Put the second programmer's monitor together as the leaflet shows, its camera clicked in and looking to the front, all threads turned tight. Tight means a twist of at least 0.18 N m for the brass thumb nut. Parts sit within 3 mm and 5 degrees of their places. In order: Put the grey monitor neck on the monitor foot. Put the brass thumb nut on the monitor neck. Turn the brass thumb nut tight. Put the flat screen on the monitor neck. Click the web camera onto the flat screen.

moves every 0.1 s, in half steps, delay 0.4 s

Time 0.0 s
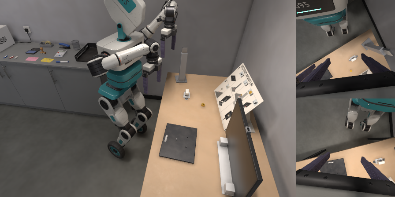C540 R506673481500600500556500583128e440616448 L533649546500600500556500583128e541595620

hold
R500494500 L500494500
R500480500e500482500 L500480500e500482500
R500464500e500464500 L500464500e500464500
R500452500e500454500 L500454500e500456500
R500450500e500454503 L500450500e498456499
R500456500e500458500 L500454500e498458499
R500464500e500462500 L500462500e500460500
R500474500e500466497 L500476500e503464502
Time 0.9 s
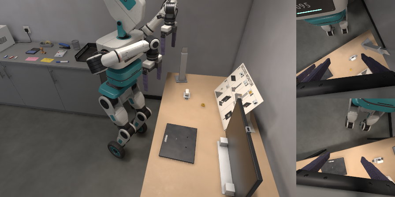C540 R506667481500600500556500583128e440612448 L534643546500600500556500583128e541591620

L500490500
hold
hold
hold
hold
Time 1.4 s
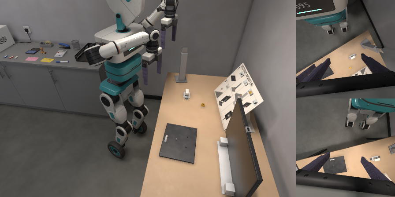C540 R506657481500600500556500583128e440601448 L533633546500600500556500583128e541579620

L515508519500492500460
L535520540500484500460
L552530560500476500460
L563538573500468500500e513532575
L570542583500464500500e508538582
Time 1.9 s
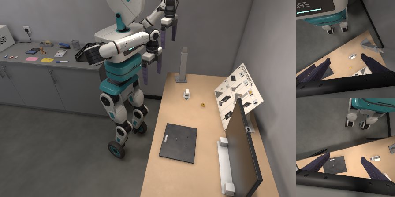C540 R506657481500600500556500583128e440601448 L534634547500600500555500583128e541579620

L573542586501464498463e507546580
L574542587503464500500e506552575
L573542586503464500500e501552568
L566538578503468500500e498548559
L556532565501472498500e498542546
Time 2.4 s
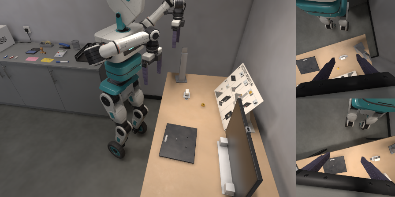C540 R506657481500600500556500583128e440601448 L550643566500600499530501595077e545587638

L540522546501480498500e497530530
L525514529501488498500e497516518
L513506515501494498500
L505502506
hold
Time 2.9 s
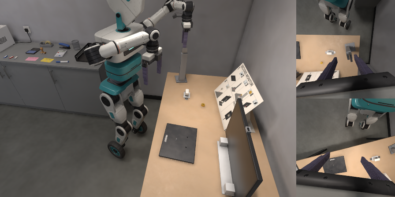C540 R506657481500600500556500583128e440600448 L567654586499600499501501600069e545601655

hold
hold
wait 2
L501528498
L501554498
L500568500
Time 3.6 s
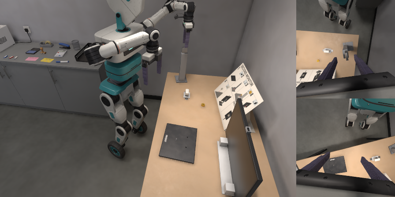C540 R506657481500600500556500583128e440600448 L570655589500600500497500600069e545604658

L500570500e510534507
L500566500e510536507
L500560500
L500552500
L500546500e506524502
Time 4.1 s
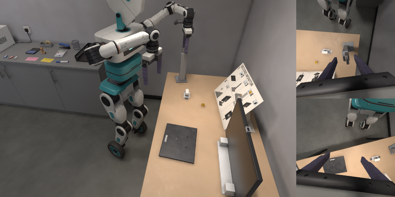C540 R506657481500600500556500583128e440600448 L570667589500600500497500600069e546607659

L500540500500500500500e506524502
L502534501
L500520500
hold
L500500500
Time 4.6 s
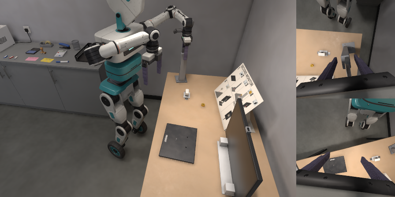C540 R506657481500600500556500583128e440601448 L570682589500600500497500600069e548615661

L500500500500500500460
L500500500500500500460
L500500500500500500460
hold
L500498500500500500460
L500498500500500500469
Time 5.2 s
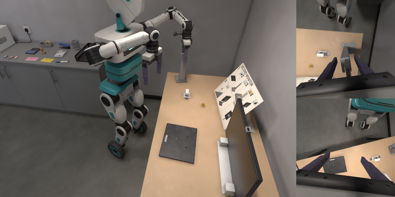C540 R506657481500600500556500583128e440601448 L570685589500600500497500600069e548618661

hold
hold
hold
hold
hold
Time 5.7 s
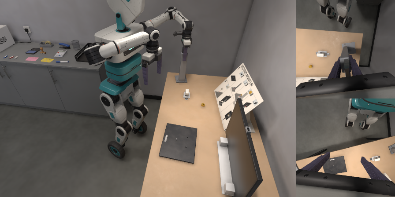C540 R506657481500600500556500583128e440601448 L570685589500600500497500600030e548618661

hold
L501498498
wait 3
L500476500
L501452498500498500500
L501442488500492500500
L503444480501484498500
L509444462500472497500
L512444444498458499500e513450447
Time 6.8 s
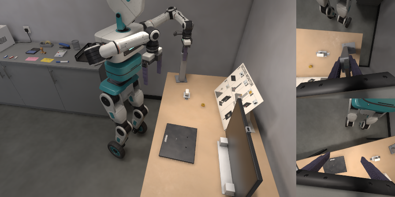C540 R506657481500600500556500583128e440601448 L570684589500600500497500600030e548617661

L516444427498446499500e515442431
L519446419500438497500e512442421
L517452422500440497500e508452423
L515460434500448497500e503462434
L511470453500464497500e499474452
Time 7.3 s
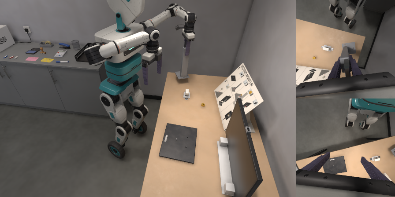C540 R506657482500600500556500583128e440601448 L572669581499600500475499597030e551608652

L506480469498476499500e499484469
L504488485
hold
hold
L499498502
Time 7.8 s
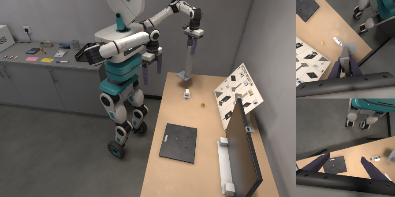C540 R506657481500600500556500583128e440601448 L576658562500600500432499573030e553596633

hold
hold
hold
L499498502
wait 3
B500500498
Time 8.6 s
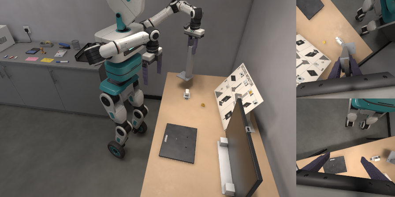C540 R506657481500600500556500583128e440601448 L577657560500600500429500570030e553596632

B500500492
B500500484
B501500476
L497496498 B501500468
R498500499 B501500460
B501500452
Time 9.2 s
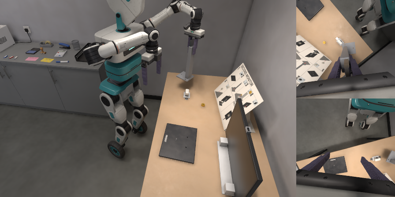C540 R505657481500600500557500582128e438601448 L576657558500600500430500571030e553596631

L498496499 B502500446
R497500500 B502500440
B502500435
L498496499 B501500430
B502500426
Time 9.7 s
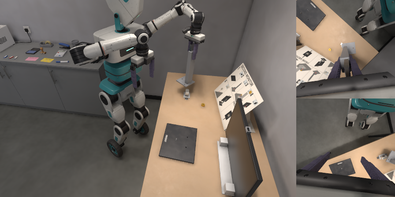C540 R491657472500600500569500573128e422601450 L573657539500600500441500581030e561596615

R498500499 B502500422
R498500499 B502500420
B502499419
B502499418
B502500419
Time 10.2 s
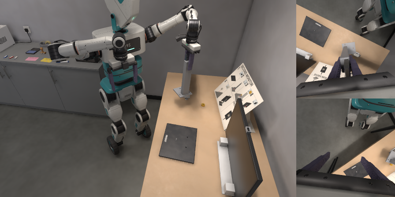C540 R464657463500600500585500552128e393601459 L561657505500600500464500593030e568596583

B502500420
B502500422
B502500425
B502500428
B502500433
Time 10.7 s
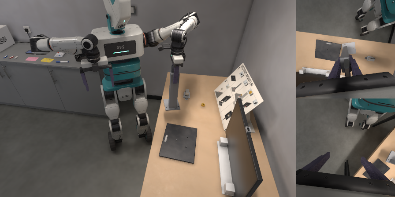C540 R430657461500600500597500524128e361601479 L535657472500600500495500600030e567596544

B502500438
B501500444
L502496501 B501500451
B501500458
R503500500 B501500466
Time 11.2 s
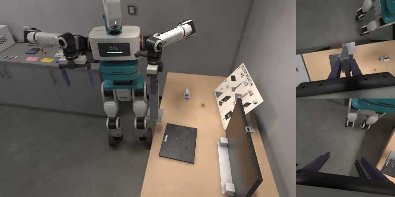C540 R401657468500600500600500496128e339601505 L505657450500600500522500598030e555596510

B501500473
L502496501 B501500481
B500500490
L503496502 B501500497
R502498501 B507500501
